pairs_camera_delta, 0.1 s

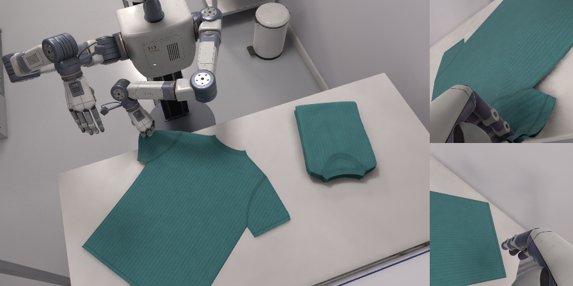R -373 -91 1065, 4 46 89, 32 83 -45, 96, tips 15 -12 123, 21 106 124, 4 106 125, -13 107 122, -28 104 102. L -299 -37 1441, 4 46 89, -63 -68 38, 0, tips 16 -35 124, 21 -49 125, 3 -46 125, -12 -47 122, -27 -49 109. Base. Camera 1333, -4 -46 -89

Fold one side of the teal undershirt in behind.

R: position x=+0 y=+1 z=+0 | L: position x=-1 y=-3 z=+1 rotation rx=+0.1 ry=+0.1 rz=+0.1 thumb thumb_x=+5 thumb_y=-38 thumb_z=-20 index index_x=-3 index_y=+22 index_z=-12 middle middle_x=+3 middle_y=+9 middle_z=-6 little little_x=-1 little_y=-1 little_z=+0
